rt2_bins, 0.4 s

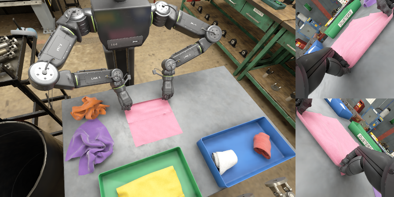R 390 -62 834, 7 2 -100, 96 26 7, 0, tips 14 30 105, 19 41 105, 3 43 105, -11 38 102, -24 40 92. L 389 160 834, 7 -2 -100, -96 26 -7, 0, tips 14 -31 105, 18 -43 106, 3 -41 105, -11 -38 102, -23 -40 92. Base. Camera 802 -150 1563, -50 24 -83, 33 94 8

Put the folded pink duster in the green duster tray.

0 130 129 139 128 128 128 255 128 128 128 128 128 128 128 128 128 128 128 128 128 128 128 130 127 139 128 128 128 255 128 128 128 128 128 128 128 128 128 128 128 128 128 128 128 128 128 128
